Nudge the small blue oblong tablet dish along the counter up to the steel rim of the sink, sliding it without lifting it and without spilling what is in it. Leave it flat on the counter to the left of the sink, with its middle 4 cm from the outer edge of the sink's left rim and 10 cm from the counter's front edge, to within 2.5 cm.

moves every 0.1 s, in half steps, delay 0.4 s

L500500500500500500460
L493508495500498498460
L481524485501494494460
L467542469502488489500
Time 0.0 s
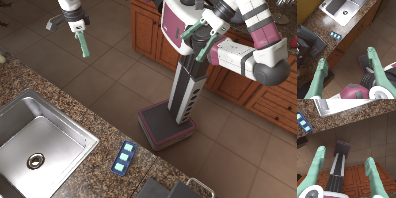C556 R440632397500600500457500590100e469596447 L537612376448583480466501594100e588599342

L452560455502482488460e470522478
L445572448502480488460
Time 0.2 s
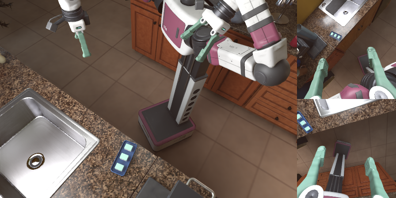C556 R440632398500600500457500590100e469596447 L537613375449583480466501594100e588599341

L449576445502482489460e487532484
L453578445505482491460e498532488
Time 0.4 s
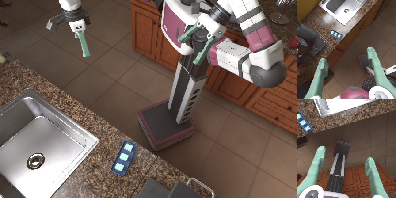C556 R440632398500600500457500590100e469596447 L533617372453585479462502592092e582601339

L457578446505482495460e476554479
L457578446504482497460
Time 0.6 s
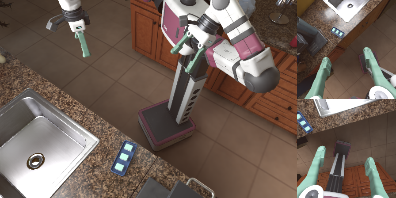C556 R439632397500600500457500590100e469596447 L525628365461589476453503588070e580604336

L455582444504482497460
L456584442506482499461
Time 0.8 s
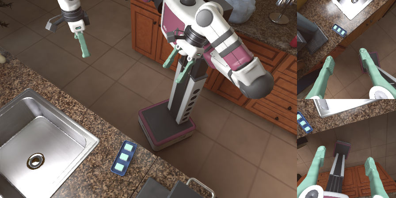C556 R439632397500600500457500590100e469596447 L521634360465590475449504586057e579608335

L461584443506484501500
L467584445504484501500
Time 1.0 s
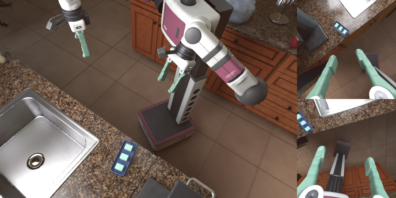C556 R440632397500600500457500590100e469596447 L517643354468591475443503582039e575616332

R503498504 L469584444504482501500
L471586444504482501500
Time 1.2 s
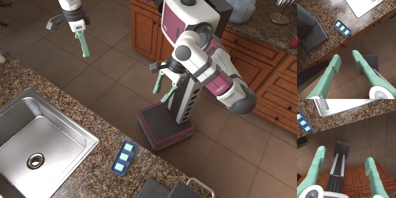C556 R439632397500600500457500590100e469596447 L512653348470592475438501578021e573626331

L471588444502482502500
L469590442502482502500
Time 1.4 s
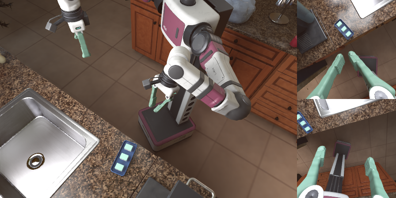C556 R439632397500600500457500590100e469596447 L508662342472593476433499574003e572634331

L470588442502482502500
L473588444502482502500
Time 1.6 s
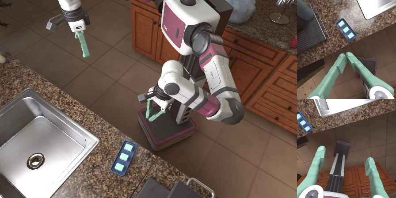C556 R440632398500600500457500590100e469596447 L505672336474593476428497569000e571643331

L473588446502482502500
L473588448502482502500
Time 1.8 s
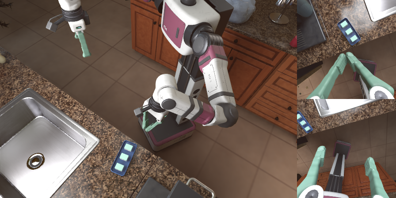C556 R440632397500600500457500590100e469596447 L501682329475594476424496564000e570652333

L472586450500484502500
L477572457498486500500
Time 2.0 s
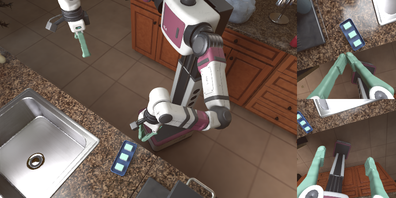C556 R439632397500600500457500590100e469596447 L498692323476594476419495559000e568659336

L485550468498490500500
L491526481498494502500
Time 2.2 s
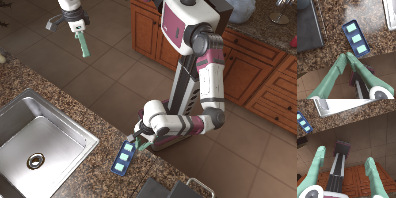C556 R440632398500600500457500590100e469596447 L495702317478595476415494553000e564665339

L497508492
hold
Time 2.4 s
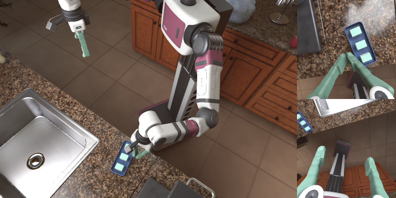C556 R439632397500600500457500590100e469596447 L492711313480595475413494548000e561669341

hold
hold
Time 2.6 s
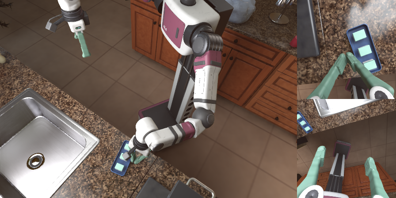C556 R439632397500600500457500590100e469596447 L491715310480595474412494546000e559671342

hold
L498510498500498500500
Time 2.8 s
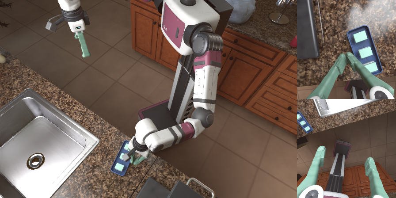C556 R440632398500600500457500590100e469596447 L491715310479594474411493546000e559671342

L498520498
L498526498
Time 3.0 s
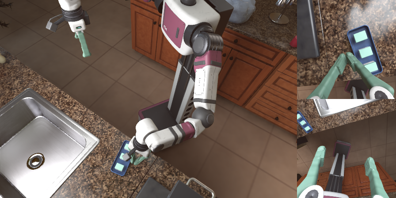C556 R440632398500600500457500590100e469596447 L491715310479594474411493546000e559671342

L497530496500498500500
L498530498
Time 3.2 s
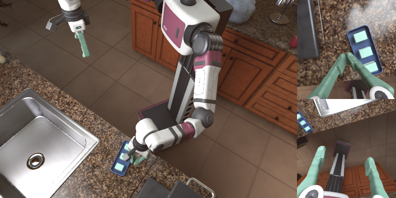C556 R440632398500600500457500590100e469596447 L491715310479594474411493545000e559671343

L496526501
L490514504500502500500
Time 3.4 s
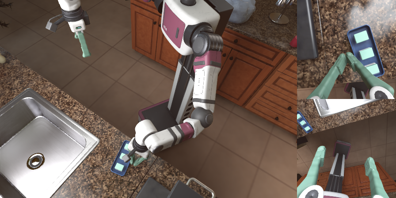C556 R440632398500600500457500590100e469596447 L490719310480594474411493545000e558672343

L479502507500504500500
L467498511498508500500
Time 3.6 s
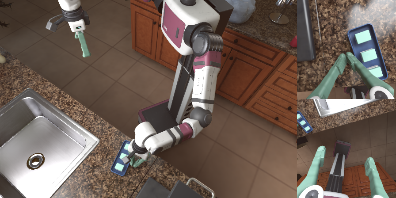C556 R440632398500600500457500590100e469596447 L490722309480594474411493544000e558674345

L460500515498512500500
L454500519498514500500
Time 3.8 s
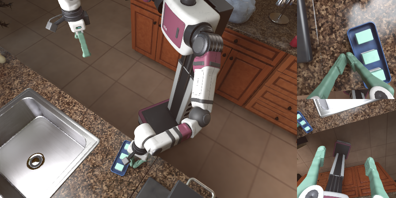C556 R440632397500600500457500590100e469596447 L489724310480594474411493545000e557675345

R500500500 L454498519498514500500
L453498522498514500500
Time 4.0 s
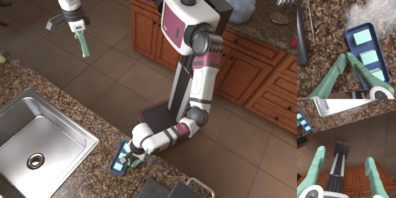C556 R440632397500600500457500590100e469596447 L485724311479594474413494549000e554675346

L453500522498514500500
L457500521500512500500
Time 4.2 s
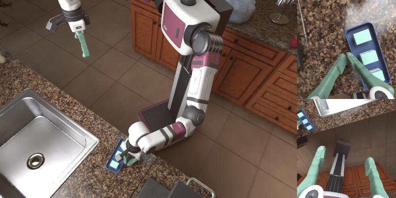C556 R440632398500600500457500590100e469596447 L480724313477594475416494553000e550676347

L463498520500512500500
L472498517498510500500
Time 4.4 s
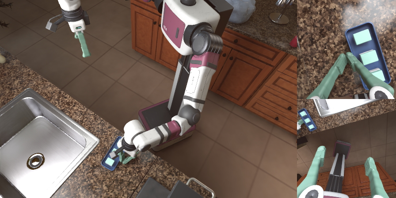C556 R440632397500600500457500590100e469596447 L476724315476594475418494557000e545676349

L482500511
L496494503500502502500
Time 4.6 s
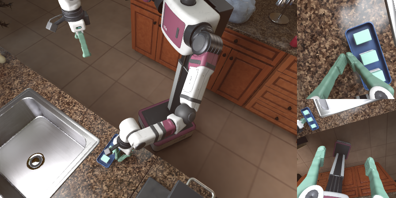C556 R440632397500600500457500590100e469596447 L470724318475594477422494562000e541676350

L511486494
L521468491
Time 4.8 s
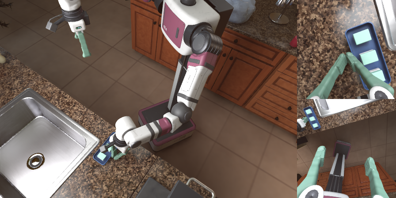C556 R440632397500600500457500590100e469596447 L467724319474594477423495564000e539676351

L521446493500500500540
L523426502500500500540
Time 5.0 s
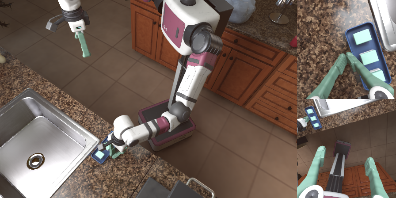C556 R439632398500600500457500590100e469596447 L467723320474594477424495565000e538676351

L524414512500500500540
L526414520500500498540
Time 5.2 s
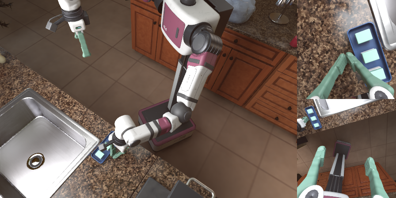C556 R440632397500600500457500590100e469596447 L469720319473594477424494565000e540676350

L526424524502500498540
L521446519502500500540
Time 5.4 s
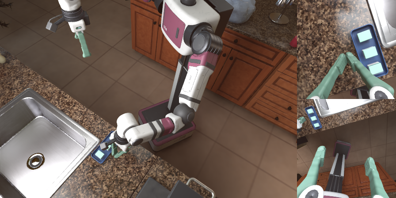C556 R440632397500600500457500590100e469596447 L471712319473593477424494565000e543673347

L516466514500500500540
L509484507500500498540
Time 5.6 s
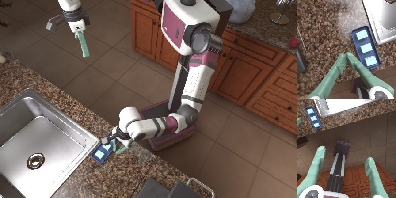C556 R440632397500600500457500590100e469596447 L474702321473593476424495565003e545670344

L502496502502500498540
L498500500502500500540
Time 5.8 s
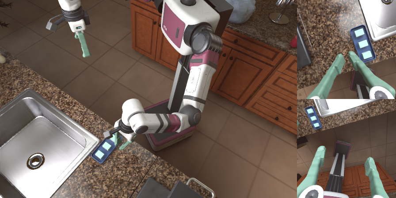C556 R440632398500600500457500590100e469596447 L477695323473593477424494565024e546668342

L498500502500500500540
L500500502500500500540
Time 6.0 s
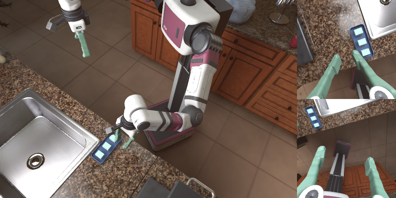C556 R440632397500600500457500590100e469596447 L478694324474594477424495565042e547667341

L500500500500500500535
hold
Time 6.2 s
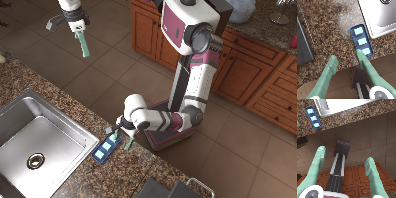C556 R440632397500600500457500590100e469596447 L478694324474594477424494565060e547667341

hold
hold
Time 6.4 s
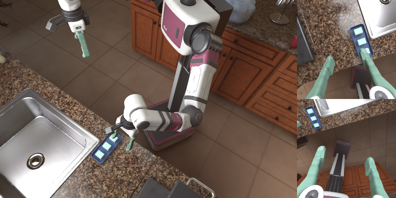C556 R440632397500600500457500590100e469596447 L478694324474594477424494565078e547667341

hold
hold
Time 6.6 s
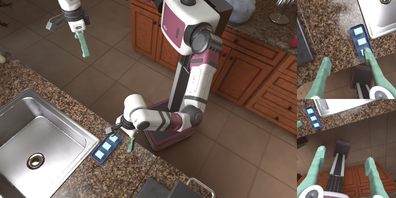C556 R440632397500600500457500590100e469596447 L478694324474594477424495565096e547667341

hold
hold
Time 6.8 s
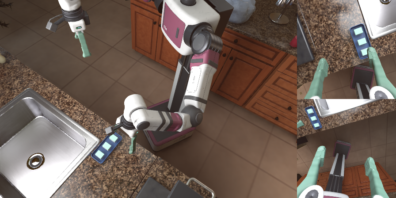C556 R440632397500600500457500590100e469596447 L478694324474594477424495565100e546667341

hold
hold
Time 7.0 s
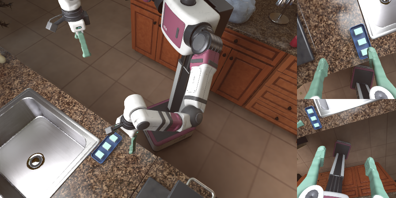C556 R440632397500600500457500590100e469596447 L478694324474594477424495565100e546667341

hold
hold
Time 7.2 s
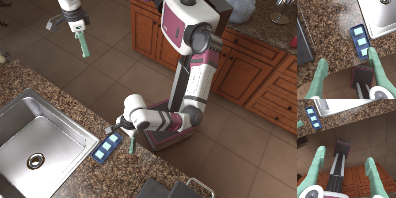C556 R440632397500600500457500590100e469596447 L478694324474594477424495565100e546667341

hold
hold
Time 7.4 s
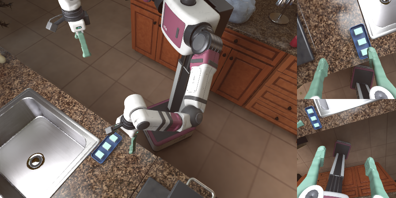C556 R440632397500600500457500590100e469596447 L478694324474594477424495565100e546667341

hold
hold
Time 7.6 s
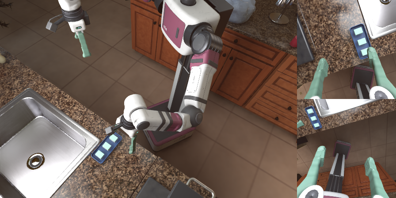C556 R440632397500600500457500590100e469596447 L478694324474594477424495565100e546667341

done
